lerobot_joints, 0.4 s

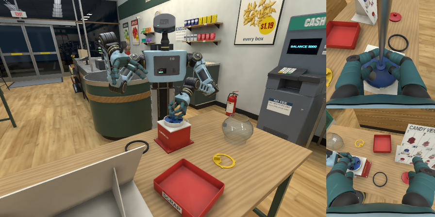R joints 56 24 1 97 51 -108 75, 592 -259 385, 60 42 -69, 57 -82 0, 112, tips 19 -74 126, 19 74 126, -19 74 126, -19 -74 127. L joints 42 17 -47 97 -136 61 -90, 562 -61 173, 47 -63 -62, -80 -60 0, 0, tips 19 5 128, 19 -6 128, -19 -15 131, -19 16 131. Torso joints 661. Base. Camera 1288 -241 519, -91 16 -38, 18 98 -1
{"right_j1.pos": 55.6, "right_j2.pos": 23.9, "right_j3.pos": 1.1, "right_j4.pos": 96.9, "right_j5.pos": 50.5, "right_j6.pos": -108.4, "right_j7.pos": 75.4, "right_grip.pos": 100, "right_thumb_x.pos": 18.6, "right_thumb_y.pos": -74.2, "right_thumb_z.pos": 126.4, "right_index_x.pos": 18.6, "right_index_y.pos": 73.9, "right_index_z.pos": 126.3, "right_middle_x.pos": -18.6, "right_middle_y.pos": 73.7, "right_middle_z.pos": 126.4, "right_ring_x.pos": -18.6, "right_ring_y.pos": -73.7, "right_ring_z.pos": 126.7, "left_j1.pos": 41.5, "left_j2.pos": 16.6, "left_j3.pos": -46.7, "left_j4.pos": 97.4, "left_j5.pos": -136.5, "left_j6.pos": 61.0, "left_j7.pos": -90.5, "left_grip.pos": 0, "left_thumb_x.pos": 18.6, "left_thumb_y.pos": 4.9, "left_thumb_z.pos": 128.3, "left_index_x.pos": 18.6, "left_index_y.pos": -6.1, "left_index_z.pos": 127.6, "left_middle_x.pos": -18.6, "left_middle_y.pos": -14.8, "left_middle_z.pos": 131.3, "left_ring_x.pos": -18.6, "left_ring_y.pos": 16.3, "left_ring_z.pos": 131.1, "t1.pos": 660.7, "forward.pos": 0.0, "left.pos": 0.0, "turn_left.pos": 0.0}

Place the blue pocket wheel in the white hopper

{"right_j1.pos": 55.6, "right_j2.pos": 23.9, "right_j3.pos": 1.1, "right_j4.pos": 96.9, "right_j5.pos": 50.5, "right_j6.pos": -108.4, "right_j7.pos": 75.4, "right_grip.pos": 100, "right_thumb_x.pos": 18.6, "right_thumb_y.pos": -74.3, "right_thumb_z.pos": 126.3, "right_index_x.pos": 18.6, "right_index_y.pos": 74.0, "right_index_z.pos": 126.2, "right_middle_x.pos": -18.6, "right_middle_y.pos": 73.6, "right_middle_z.pos": 126.4, "right_ring_x.pos": -18.6, "right_ring_y.pos": -73.7, "right_ring_z.pos": 126.7, "left_j1.pos": 41.6, "left_j2.pos": 16.6, "left_j3.pos": -46.7, "left_j4.pos": 97.3, "left_j5.pos": -136.3, "left_j6.pos": 61.0, "left_j7.pos": -90.5, "left_grip.pos": 35, "left_thumb_x.pos": 18.6, "left_thumb_y.pos": 28.2, "left_thumb_z.pos": 130.8, "left_index_x.pos": 18.6, "left_index_y.pos": -27.5, "left_index_z.pos": 131.2, "left_middle_x.pos": -18.6, "left_middle_y.pos": -29.6, "left_middle_z.pos": 131.0, "left_ring_x.pos": -18.6, "left_ring_y.pos": 29.8, "left_ring_z.pos": 130.9, "t1.pos": 660.7, "forward.pos": 0.0, "left.pos": 0.2, "turn_left.pos": 0.0}
